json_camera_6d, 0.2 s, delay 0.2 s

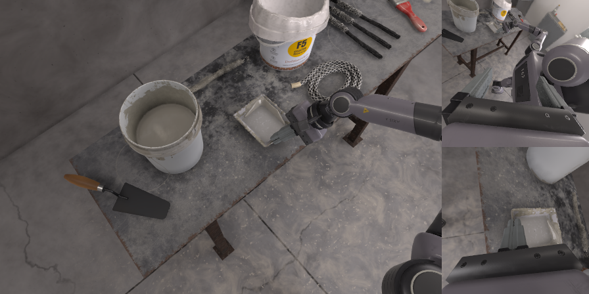R 152 -26 858, -62 36 70, -58 -81 -10, 1. L -39 406 190, 49 -43 76, 86 8 -50, 94. Camera 819, -8 -43 -90
{"right": {"position": [0.152, -0.026, 0.858], "rotation": [-0.525, 0.468, -0.711, -0.582, -0.807, -0.101], "gripper": 0.001}, "left": {"position": [-0.039, 0.406, 0.190], "rotation": [-0.153, -0.899, -0.409, 0.860, 0.083, -0.504], "gripper": 0.094}}

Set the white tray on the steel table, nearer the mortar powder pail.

{"right": {"position": [0.153, -0.018, 0.872], "rotation": [-0.526, 0.469, -0.709, -0.582, -0.807, -0.102], "gripper": 0.000}, "left": {"position": [-0.039, 0.406, 0.190], "rotation": [-0.154, -0.899, -0.409, 0.859, 0.083, -0.505], "gripper": 0.094}}
